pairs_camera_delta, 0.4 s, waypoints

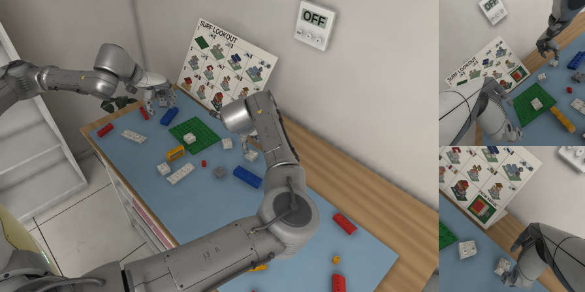R 105 -5 983, 0 69 73, 66 -55 52, 28, tips 14 20 134, 16 82 135, 7 47 80, -11 43 71. L -187 -124 968, 0 68 73, -80 44 -40, 31, tips 13 -18 134, 16 -83 136, 7 -47 80, -11 -43 71. Base. Camera 1585, 0 -69 -73

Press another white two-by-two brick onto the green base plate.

R: position x=+7 y=+3 z=+1 rotation rx=+0.1 ry=+0.1 rz=+0.1 thumb thumb_x=+0 thumb_y=+0 thumb_z=+0 index index_x=+0 index_y=+0 index_z=+0 middle middle_x=+0 middle_y=+0 middle_z=+0 ring ring_x=+0 ring_y=+0 ring_z=+0 | L: position x=+2 y=+98 z=-27 rotation rx=-0.1 ry=-0.2 rz=+0.0 grip=-4 thumb thumb_x=+1 thumb_y=-2 thumb_z=+0 index index_x=+0 index_y=+5 index_z=-1 middle middle_x=+0 middle_y=+0 middle_z=+0 ring ring_x=+0 ring_y=+0 ring_z=+0 | base forward=+0 left=+0 turn_left=+0.0
